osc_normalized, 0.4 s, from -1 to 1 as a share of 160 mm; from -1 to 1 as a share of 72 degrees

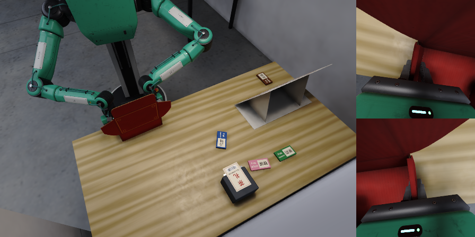R 634 -90 804, 37 5 -93, 23 -97 3, 10. L 593 129 819, 26 5 -97, 21 -98 1, 25. Base. Camera 1277 98 1777, -54 12 -83, 27 96 -3

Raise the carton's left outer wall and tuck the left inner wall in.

[0.000, 0.000, 0.000, 0.000, 0.000, 0.000, 0.93, 0.000, 0.013, 0.011, -0.004, 0.000, 0.003, 0.76, 0.000, 0.000, 0.000]
